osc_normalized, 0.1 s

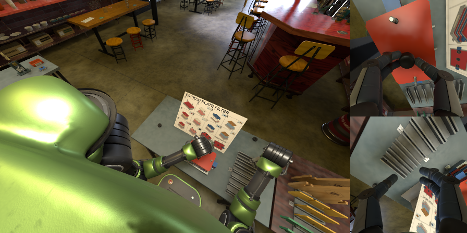R 466 -283 190, 0 0 -100, -76 64 0, 46, tips 0 -32 145, 12 30 147, -12 31 147. L 361 7 130, -5 2 -100, 92 -38 -5, 27, tips 0 20 144, 12 -23 147, -12 -23 147. Base. Camera 93 36 881, 47 29 -84, 53 -85 0

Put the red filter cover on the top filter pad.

[0.000, 0.000, 0.000, 0.000, 0.000, 0.000, 0.27, 0.000, 0.000, 0.000, 0.000, 0.000, 0.000, 0.000, 0.000, 0.000, 0.000, 0.000, 0.000, 0.000, 0.000, 0.000, 0.49, 0.000, 0.000, 0.000, 0.000, -0.007, 0.000, 0.000, -0.012, 0.000, 0.000, 0.000, 0.000]
